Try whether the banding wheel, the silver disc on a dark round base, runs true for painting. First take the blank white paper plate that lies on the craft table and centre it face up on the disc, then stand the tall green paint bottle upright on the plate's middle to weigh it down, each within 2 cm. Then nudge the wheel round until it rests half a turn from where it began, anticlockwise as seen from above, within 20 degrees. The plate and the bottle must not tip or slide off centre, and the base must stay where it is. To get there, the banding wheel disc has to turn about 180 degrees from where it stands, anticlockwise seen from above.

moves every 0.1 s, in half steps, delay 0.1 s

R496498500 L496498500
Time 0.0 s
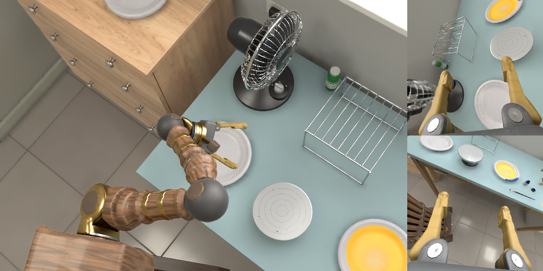C568 R473842224537558573589501455100e405764143 L483836368579560494472527408100e462763314

L493498505496496500500
L486496511490492502500
L477494520481484502500
L469490527474478503500
L465488529468472502500
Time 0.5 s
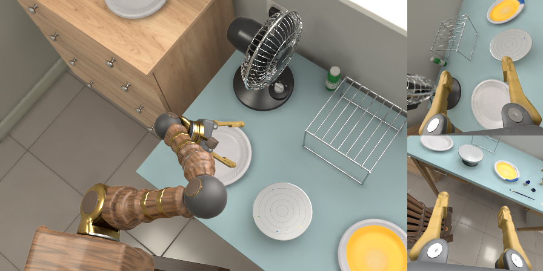C568 R473842224537558573589501455100e405763143 L481835370579561495478520405100e462762316

L462490530465472502500
L460490529465470502500
L460490529465472502500
L461490528467470503500
L461490528467472503500
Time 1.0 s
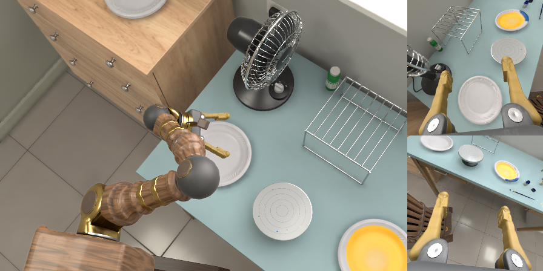C568 R473842224537558573589501455100e405763143 L473833376579561496501492400100e458756327

L462490526467470503500
L462490526465472502500
L461490525465472502500
L461490525465472502500
L461492523465470502500
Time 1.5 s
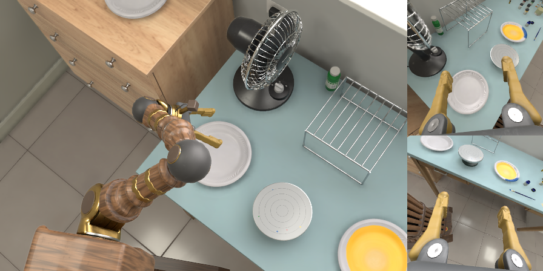C568 R473842224536558573589501455100e405763143 L466831382578562497523466409100e453752335

L460492522465470502500
L461492520467470503500
L461492520467472503500
L461492520467472503500
L461492519465472502500
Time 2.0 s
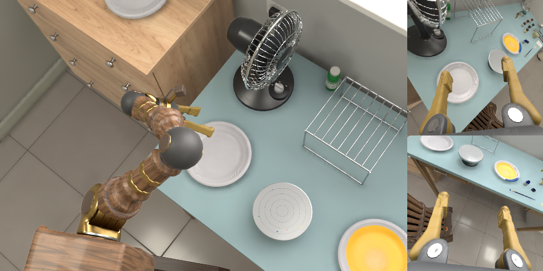C568 R473842224537558573589501455100e405763143 L458829386577564498543446428100e449750341

L460492518465470502500
L460492518465470502500
L461494516465470502500
L459494515465472502500
L459494515467472503500
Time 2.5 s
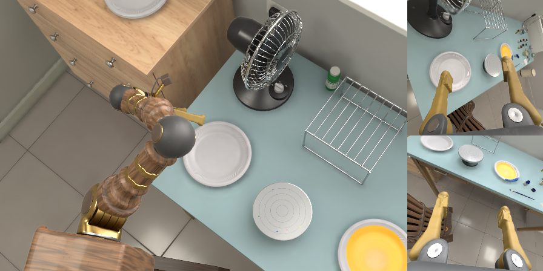C568 R473842224537558573589501455100e405763143 L450828390576565498558431456100e446749348

L460494513467472503500
L461494511467472503500
L461494511465472502500
L463496511470474503500
L470496510477480502500
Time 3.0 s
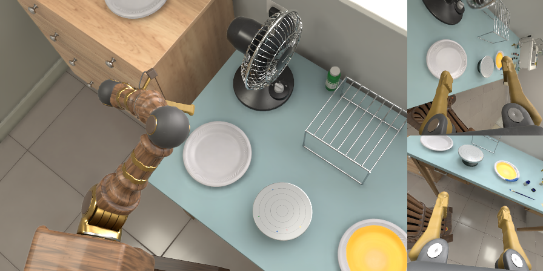C568 R473842224537558573589501455100e405763143 L442827392574567497566426488100e442749353

L481498506486486502500
L489498504
hold
hold
hold
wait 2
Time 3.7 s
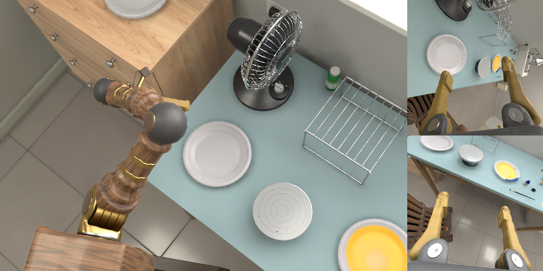C568 R473842224537558573589501455100e405763143 L440827393574567497567426497100e442749354

L494496504
hold
hold
L495498502
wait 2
R497502501 L496500500
R497508501e525514513 L497508501e522514475
R497520501e523526512 L496520503e522526475
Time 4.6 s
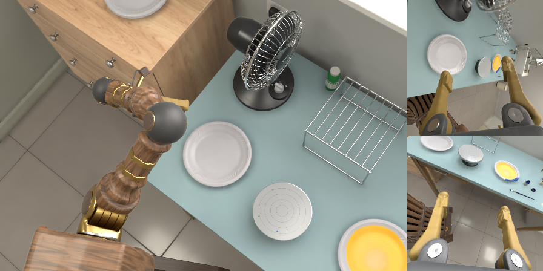C568 R473842224537558573589501455100e406764143 L440827393574567497567426497100e442749355

R496532500e523538512 L496532503e522540475
R496544500e524550510 L496544503e521548477
R496554500e527560509 L496554500e520554479
R497558501e527564509 L496558500e519556480
R497558501e527562509 L497558501e519556480
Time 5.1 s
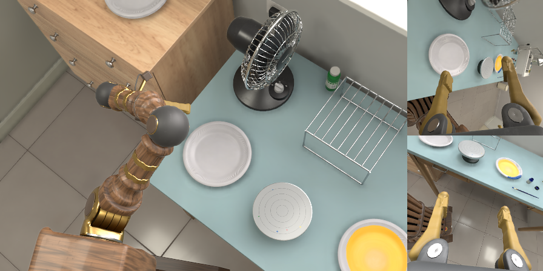C568 R473851224537558573589501455100e406774143 L440836393574567497567426497100e442759355

R496550498e523556512 L496550503e519552476
R496548498e523552512 L496548503e520552474
R496548498e523552512 L496548503e520552474
R497548501e523552512 L497546501e520552474
R497546501e523552512 L497546501e520550474
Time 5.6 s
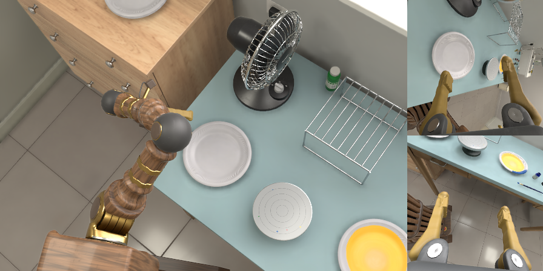C568 R473862224537558573589501454100e406783143 L440847393574567497567426497100e442768356

R497544501e520550513 L496544500e518550473
R496548500e520552513 L495546502e519552476
R496550500e521554511 L495550502e518554478
R497548501e521554511 L496548503e519552476
R498548499e521554511 L497548501e519552476
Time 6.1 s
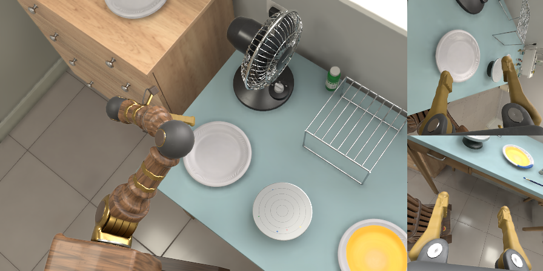C568 R473873224537558573589501454100e406794143 L440858393574567497567426497100e442779355

R498548499e521552511 L497546501e519552476
R496548498e521552511 L497546501e519550476
R496546500e521552511 L497546501e516550477
R497546501e521552511 L497546501e516550477
R497546501e521552511 L497548501e518552478
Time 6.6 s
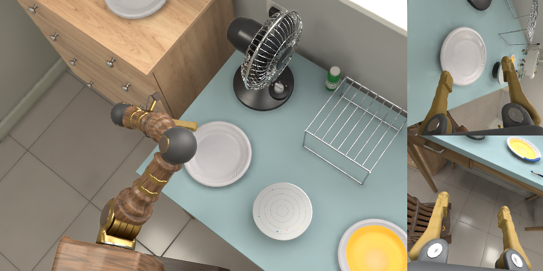C568 R473885224537558573589501454100e406807143 L440869393574567497567426497100e442792355

R498548499e521552511 L497548501e518552478
R498544499e519550512 L495544502e516550477
R498538499e515544514 L495538502e516548472
R497526501e514534516 L497526501e517540471
R496514500e516520513 L497514501e518526473
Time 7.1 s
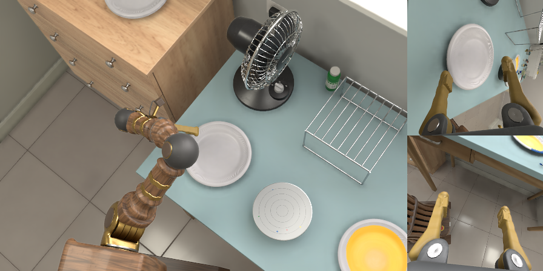C568 R473894224537558573589501454100e406815143 L440879393574567497567426497100e442800355

Re519510512
hold
hold
hold
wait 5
L502520501
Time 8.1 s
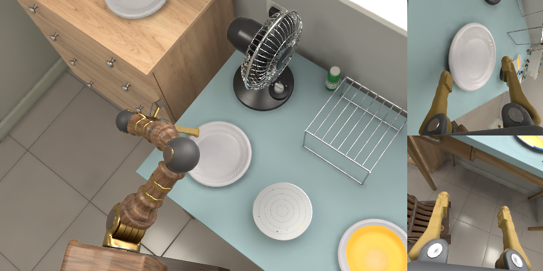C568 R473896224537558573589501454100e406817144 L440880393574567497567426497100e442803354

L504538502
L508544502
L509536500
L512522499500500500500
L513512500
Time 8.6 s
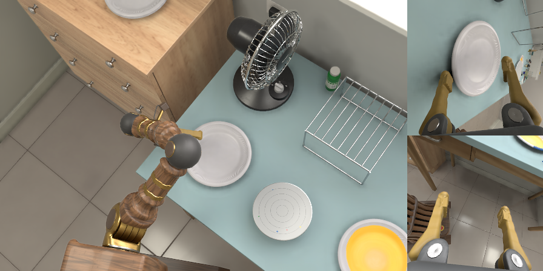C568 R473896224537558573589501454100e406817144 L442888393574567497567426497100e443806357

L513506502
L511504501
L509502500
L508502502
L508498502
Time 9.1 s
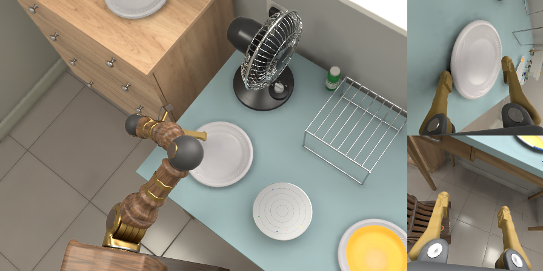C568 R473896224537558573589501454100e406817144 L445889393574567497567426497100e445806356

L508496502
L506490501499500493500
L503482499500500487500
L502474501498500481500
L502468501500500478500
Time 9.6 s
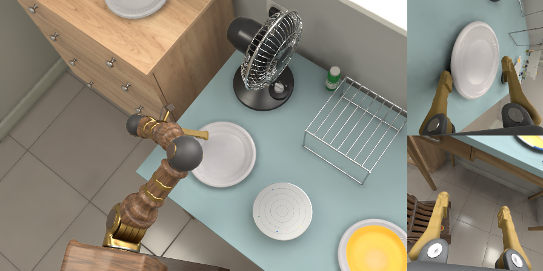C568 R473896224537558573589501454100e406817144 L447887393577564497564423497100e444806355

L497466501499506475500
L492470498500512473478
L489480499498518477500
L492494498497522483460
L494510499497522487473
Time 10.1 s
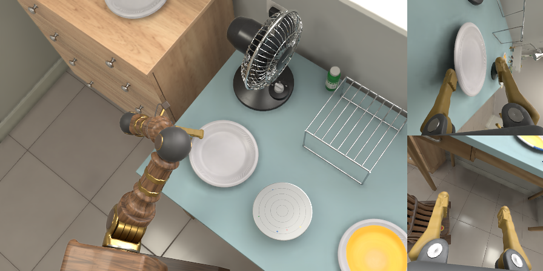C568 R473896224537558573589501455100e406817144 L446881392587549488548413494059e436804363

L496522500499522488469
L497530501498520490500
L500532500499518493472
L502526501498512495500
L504520500
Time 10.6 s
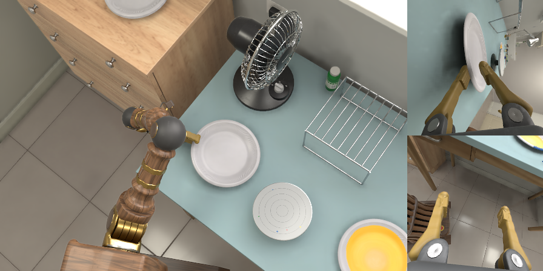C568 R473896224537558573589501455100e406817144 L446887392587543476541410489014e433808371

L507512499
L511508501
L508504502
hold
hold
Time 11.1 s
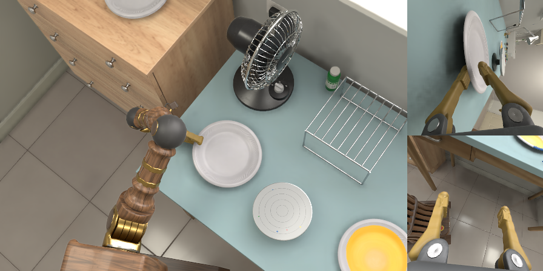C568 R473896224537558573589501454100e406817144 L448889392587542474540409488015e433810373

L497498501500500500486
hold
hold
hold
hold
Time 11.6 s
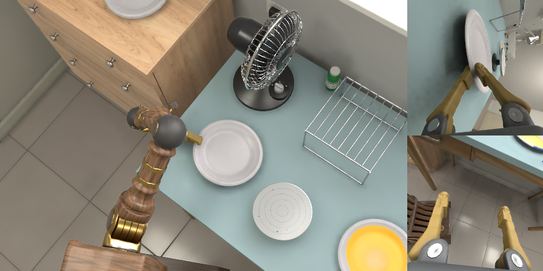C568 R473896224537558573589501454100e406817144 L448889392587542474541409488001e433810373

hold
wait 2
L502478496501502498500
L507452490500502496500
L516420481499504493500
L525402472496506489500e499434419
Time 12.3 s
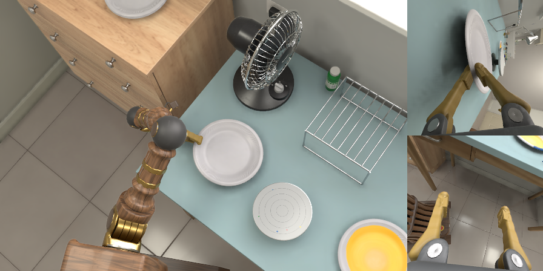C568 R473896224537558573589501454100e406817144 L450885391587541474539409488000e433806368

L540400460496510489500e489426407
L554408447496512489500e494434401
L567432433496516491500
L577454423496518494500
L583478416498520495500
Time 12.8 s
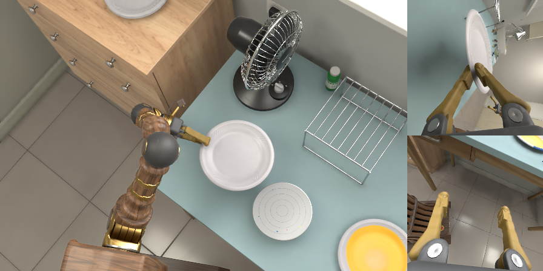C568 R473896224537558573589501454100e406817144 L459867382588535467533406488000e430794353

L586492414499520497500
L586500414499520497500
L586502414499520497500
L585502416499518497500
L582502418499518497500
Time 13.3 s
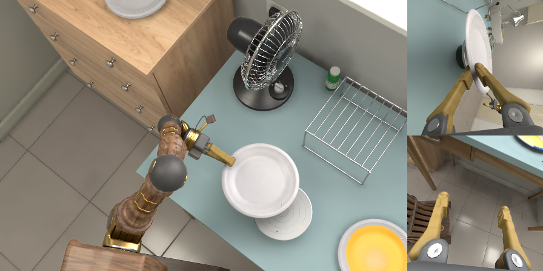C568 R473896224537558573589501454100e406817144 L480864361582532452528405484000e437792334

L567502433499514497500
L549502451499510497500
L527500473499506497500
hold
hold
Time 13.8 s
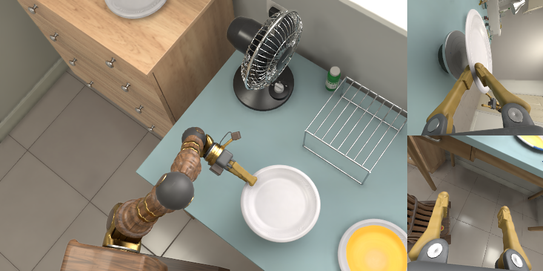C568 R473896224537558573589501454100e406817144 L492864348578531445525405482000e440793327

hold
L498518499502500501500
L501536498
L502554496504500500500
L503560499504500500500
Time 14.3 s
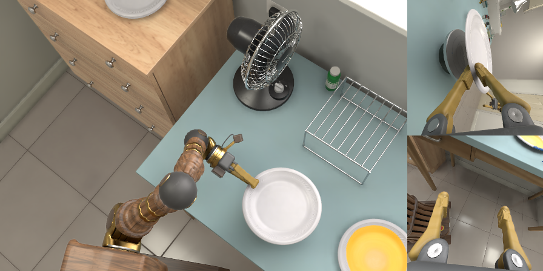C568 R473896224537558573589501454100e406817144 L493868348577531445525405481000e442794328

L501560498506500501500
L500556500
L498544499
L496530500
L495514502
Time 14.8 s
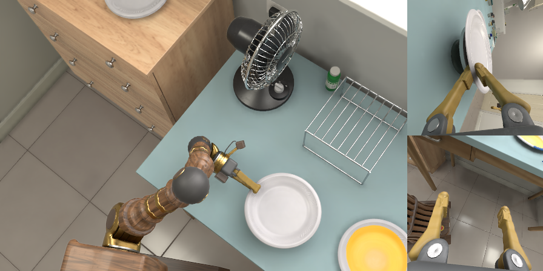C568 R473896224537558573589501454100e406817144 L494881347577533446525406479000e449801334

hold
L497502501
hold
hold
hold
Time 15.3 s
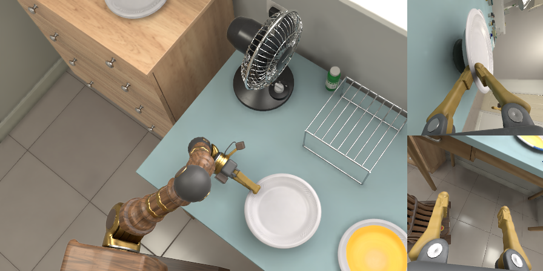C568 R473896224537558573589501454100e406817144 L494882347577532446525405479000e450802334

L497500501502500501520
hold
hold
hold
hold
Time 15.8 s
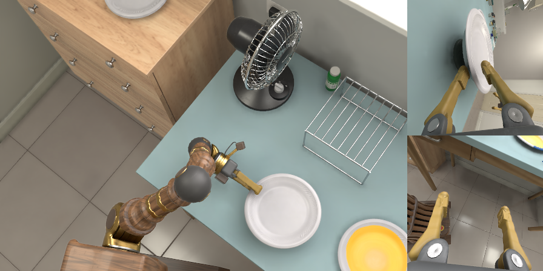C568 R473896224537558573589501454100e406817144 L494882347577533446525406479026e450802334

hold
L474498516
L457496532503500499500
L454494551512494499500
L472494560525490499500
R498500499 L494496560535486498500
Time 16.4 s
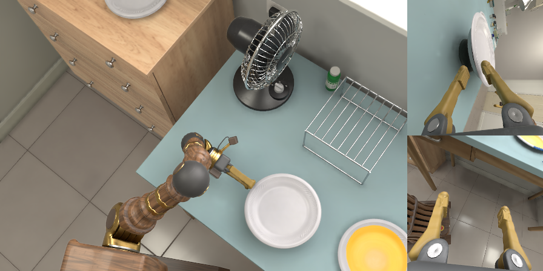C568 R473896224537558573589501455100e406817144 L488881355579536450526407473026e449802337

L511496557542484497500e521508455
L521496556542482497500e524512445
L524494555544482498500
L524494555542480497500
L524494555545482496500
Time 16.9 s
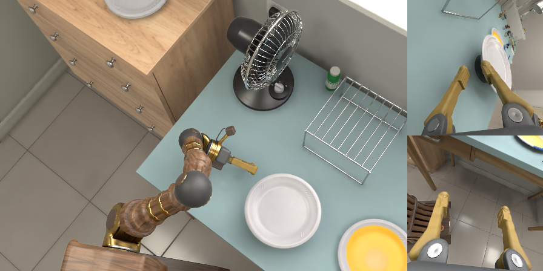C568 R473896224537558573589501454100e406817144 L492880367585546474528419449026e451802329

L522494554545480496500
L522492554545482496514
L522492554542480497500
L522492554542482497524
L522492554542482497500
